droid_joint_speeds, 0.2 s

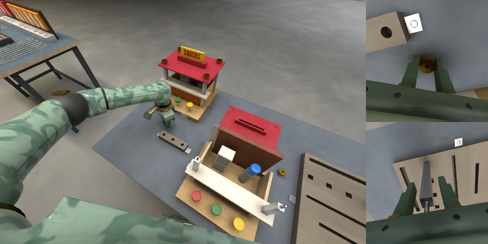R joints 109 100 -110 95 117 -97 -44, 328 -603 168, 0 0 -100, -94 35 0, 41. L joints 72 27 -87 72 96 -89 26, 538 177 14, 0 0 -100, 73 68 0, 27. Torso joints 317. Base. Camera 147 14 584, 59 12 -80, 19 -98 0

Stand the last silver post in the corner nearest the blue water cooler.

[-0.01, -0.02, -0.01, -0.02, 0.00, 0.02, -0.01, 1.00, 0.00, 0.00, 0.00, 0.00, 0.00, 0.00, 0.00, 1.00, 0.000, 0.000, 0.000, 0.00]
